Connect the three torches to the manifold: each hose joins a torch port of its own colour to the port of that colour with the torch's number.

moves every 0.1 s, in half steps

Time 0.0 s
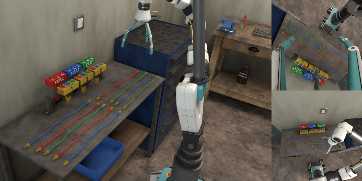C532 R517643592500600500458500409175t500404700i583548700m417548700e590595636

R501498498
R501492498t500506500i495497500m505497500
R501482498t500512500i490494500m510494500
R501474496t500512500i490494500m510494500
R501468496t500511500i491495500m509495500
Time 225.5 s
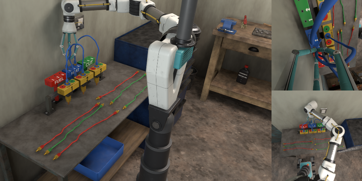C532 R418671602499599488525489404004t500493701i506504701m490504701e510590604

R505476503504506501500
R505466505506510501500
R505460505509512502500
R503458505509514502500
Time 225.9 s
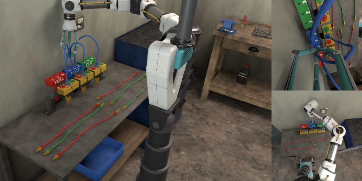C532 R418668603499600491521492403004t500494701i506504701m490504701e511588604

R503458505509514504500e511476504
R503458503508514506500e518476506
R503456503508514506500
R504458501508514508500
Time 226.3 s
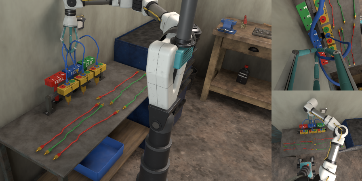C532 R418661604495600496514496401004t500494701i506504701m490504701e514584605

R502458501510514508500
R502460501508512508500
R502462501508512508500
R502472500
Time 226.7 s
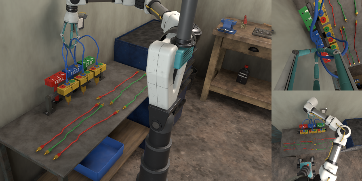C532 R418655606491600501507502400003t500494701i506504701m490504701e517581606

hold
hold
hold
hold
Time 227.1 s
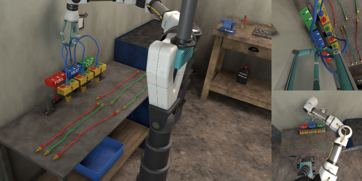C532 R418654606489599502505503400003t500494701i506504701m490504701e518581607

hold
R501496496
hold
hold
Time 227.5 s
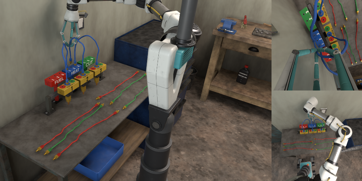C532 R418654606489599502505503400003t500494701i506504701m490504701e518581607

hold
hold
hold
hold
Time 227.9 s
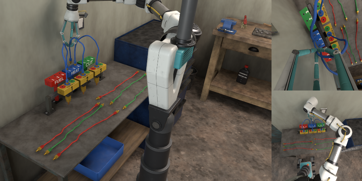C532 R418654606489599502505503400003t500494701i506504701m490504701e518581606

hold
hold
hold
hold
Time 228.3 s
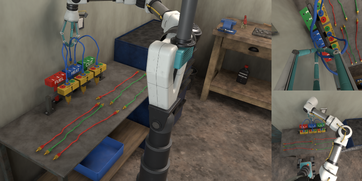C532 R418654606489599502505503400003t500494701i506504701m490504701e518581607

hold
R502496500492500500500
R500496502484500500500
R499494506477498499500
